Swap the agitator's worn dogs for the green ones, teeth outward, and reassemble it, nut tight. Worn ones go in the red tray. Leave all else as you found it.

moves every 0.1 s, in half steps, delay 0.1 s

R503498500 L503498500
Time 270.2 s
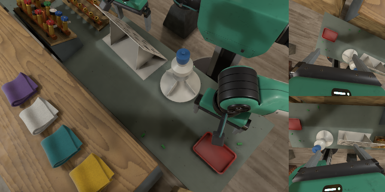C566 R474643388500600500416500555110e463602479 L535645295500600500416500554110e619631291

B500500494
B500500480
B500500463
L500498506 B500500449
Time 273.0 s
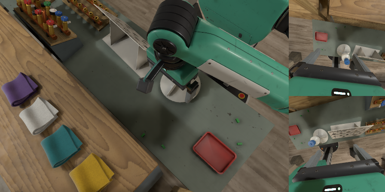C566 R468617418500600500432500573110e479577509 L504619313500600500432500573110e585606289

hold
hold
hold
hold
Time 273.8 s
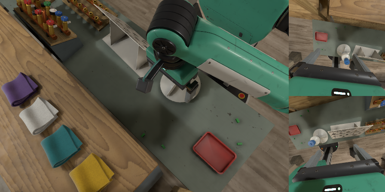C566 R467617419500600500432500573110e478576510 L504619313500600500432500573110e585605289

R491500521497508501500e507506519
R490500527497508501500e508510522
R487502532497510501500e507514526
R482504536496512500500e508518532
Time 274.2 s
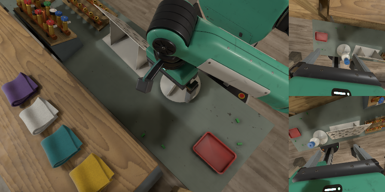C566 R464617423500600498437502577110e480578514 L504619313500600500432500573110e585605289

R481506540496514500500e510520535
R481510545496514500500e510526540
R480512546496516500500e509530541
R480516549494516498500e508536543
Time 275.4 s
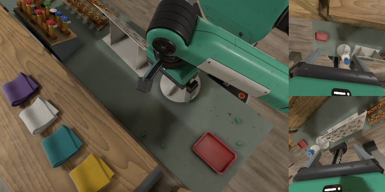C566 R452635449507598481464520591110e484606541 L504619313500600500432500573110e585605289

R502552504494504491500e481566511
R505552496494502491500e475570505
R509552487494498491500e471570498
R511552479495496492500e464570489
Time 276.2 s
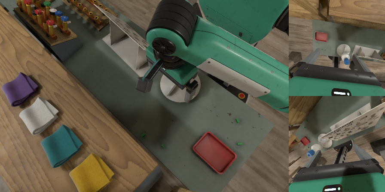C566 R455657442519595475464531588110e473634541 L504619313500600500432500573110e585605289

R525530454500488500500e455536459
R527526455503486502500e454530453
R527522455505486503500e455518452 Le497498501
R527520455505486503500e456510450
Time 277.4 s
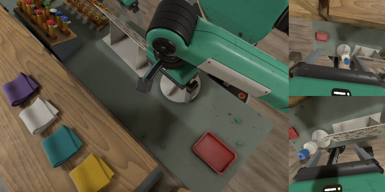C566 R468669418512599491438514577110e450638514 L504619313500600500432500573110e585604289

R512502489505494510500e488478471
R511500490505494510500e489480474
R510500492506494509500e490478472 L504500500
R507500493505496508500e492480478
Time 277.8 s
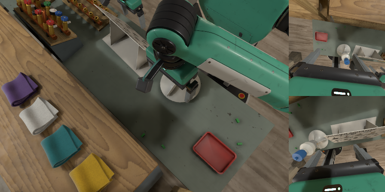C566 R470670416505600497434505575110e447633508 L504619313500600500432500573110e585604289

R506500494504498505500e495480485
R506498499502498504500
R504498500502498504500
hold
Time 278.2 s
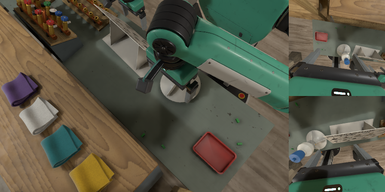C566 R471670415501600500432501573110e446629505 L504619313500600500432500573110e585604289

R503498499
hold
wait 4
R507496500
hold
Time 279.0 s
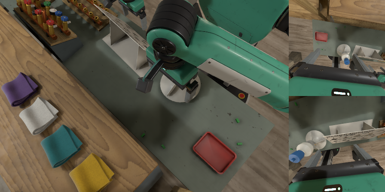C566 R471670415500600500432500573110e446629504 L504619313500600500432500573110e585604289

hold
hold
R503520499499500502464 L510522528500500500468e510490499
R503544499 L517548559e527472503
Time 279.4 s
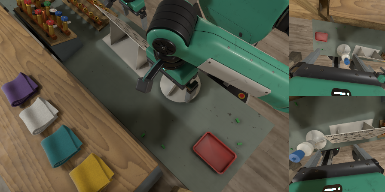C566 R471670415500600500432500573108e446628504 L504619314500600500432500573110e585604289

R503566502 L523566579e529464507
R502578504 L525574590e515484503
R502576501 L526578596e494506498
R503564499 L525580595e482518498
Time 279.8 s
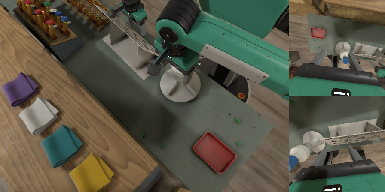C566 R471685415500600500432500573074e446633505 L508634331500600499432501573078e590599290

R503546499 L525580595e473518501
R503530502 L525580597e465518506
R504516500 L525580597e459516512
L526580596e447532511
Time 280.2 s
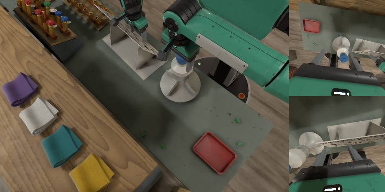C566 R471695415500600500432500573074e446636505 L513652351500600499432501573078e585601290

L525580595
L524578592
L522570583
L521562571
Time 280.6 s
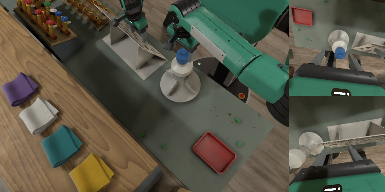C566 R471695415500600500432500573074e446637505 L518669371500600499432501573078e573607295

L516548546
L509536523
L505520508
hold
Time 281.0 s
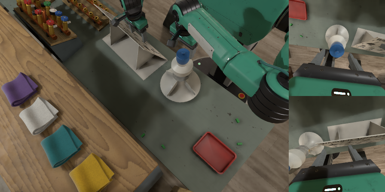C566 R471695415500600500432500573074e446637505 L520679380500600500432500573078e564611299

hold
L504498500
hold
hold
hold
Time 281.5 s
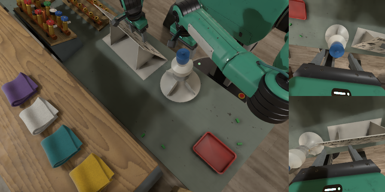C566 R471695415500600499432500573074e446637505 L520679380500600500432500573078e564611299

L506498499
hold
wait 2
L503516502
L502534504e489514502
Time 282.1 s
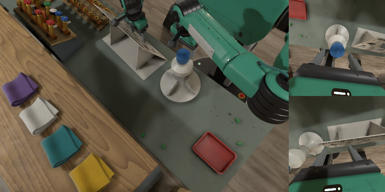C566 R471695415500600500432500573074e446637505 L520679380500600500432500573078e564611299

L503544502e487522501
L503544502e489526498
L503538499e491524499
L503526499e496514500
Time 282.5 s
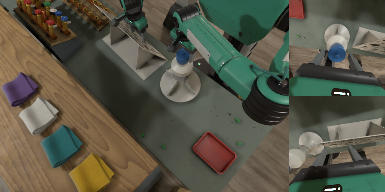C566 R471695415500600500432500573074e446637505 L520688380500600500432500573078e562615299

L504514500
L504504500500500500460
L503498499500500500460
L503498499500500500460
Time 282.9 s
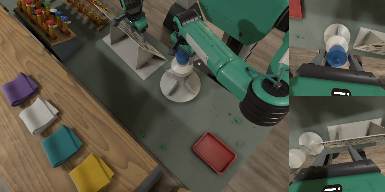C566 R471695415500600499432500573074e446637505 L520692380500600500432500573078e561617299

L503498499500500500460
L503498499500500500490
L503498499500500500490
L503498499499500502490
hold
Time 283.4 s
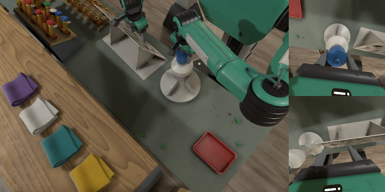C566 R471695415500600500432500573074e446637505 L520692380500600500432500573058e561617299

L502494501
L503472499
L503450495
L505450482
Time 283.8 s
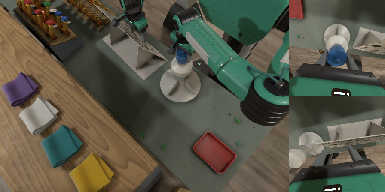C566 R471695415500600500432500573074e446637505 L520688380500600499432500573058e561616299

R507496497 L505468463
R525494483 L505492434
R549490465502500501500 L505514415
R571486449e470476407 L506546413e555534455
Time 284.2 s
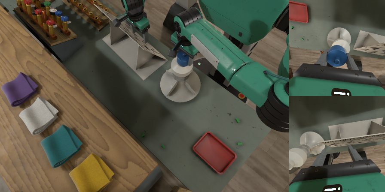C566 R474694413500600499432500573074e445636503 L520683370500600500432500573058e569614294

R587484439e471470386 L506572421500500500500e544544462
R592484438e477472371 L506590428e539556466
R592484438e487476365 L505596429e538558467
R591482437e496476362 L505598429
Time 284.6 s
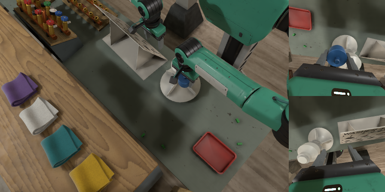C566 R492691400499600500432499573074e439631479 L521700353500600500432500573058e580623285

R592482435e506476361 L505598429
R590484439e515480369 L506596435
R584486444e525480380 L505596441
R567488455 L504592460
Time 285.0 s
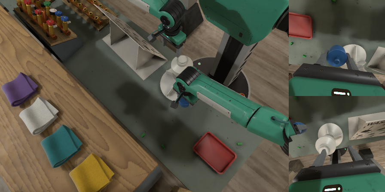C566 R511688386499600500432499573074e440625449 L521721338500600500432500573058e587635280

R549494468 L502588482
R528506482 L500584496
R512516496 L501584503
R503512502 L501580503
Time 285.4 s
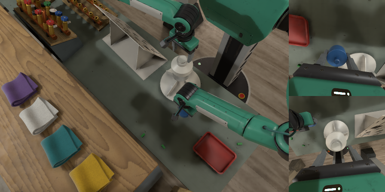C566 R520688380499600500432499573074e444623433 L521741333500600500432500573058e588647280

L501572503
L502556501
L503540502e491520506
L501526503
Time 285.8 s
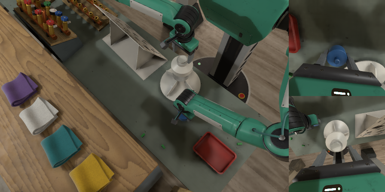C566 R520689380500600500432500573074e444624432 L521756333500600500432500573058e586657281

R502500501 L501518503
L502508501
hold
hold
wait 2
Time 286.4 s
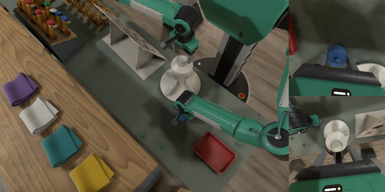C566 R520690380500600500432500573074e444624432 L521759334500600500432500573058e585659282

R499498502
hold
hold
R500500500
hold
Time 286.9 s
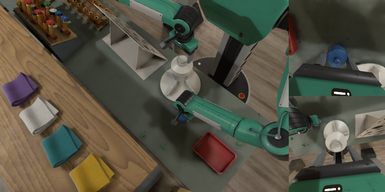C566 R520689380500600500432500573074e444624433 L521759334500600500432500573058e585659282

R502502501
R504512500
R506528499
R506536499
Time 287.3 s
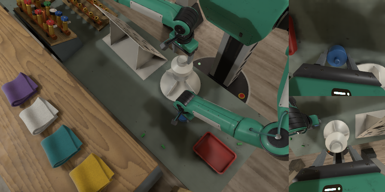C566 R520692380500600500432500573074e444625432 L521759334500600500432500573058e585659282

R503538499
R502530501
R502522501
R502510501
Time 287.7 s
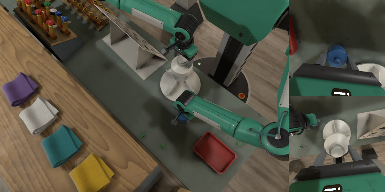C566 R520699379500600500432500573074e444630430 L521759334500600500432500573058e585659282

R502502501500500500460
R502498501500500500460 L502500501
R502498501500500500460 L502496501502500501520
R501498503500500500460
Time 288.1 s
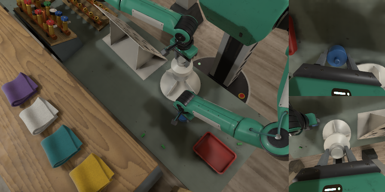C566 R520700379500600500432500573051e444631430 L521759334500600500432500573058e585659282

R501498503500500500490 L502496501500500500500
R502498501500500500490
R502498501500500500490
hold
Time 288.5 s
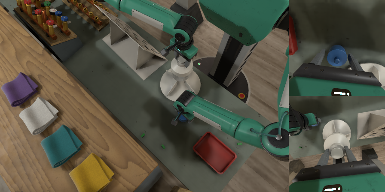C566 R520700379500600500432500573051e444631430 L521758334500600500432500573078e585658282

R502494501 L502494501
R502472501 L502472501
R502444501e500462512 L502444501
R502422504 L501424503
R500418504 L502418504
